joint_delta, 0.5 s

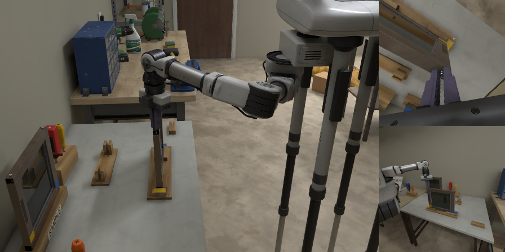R joints -69 101 78 107 77 97 96, 698 118 283, 3 1 -100, -71 71 -2, 8. Torso joints 671. Base. Camera 630 1258 852, -4 -89 -45, -100 5 -1

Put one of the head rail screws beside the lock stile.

R500500500500500500500522 B500500500
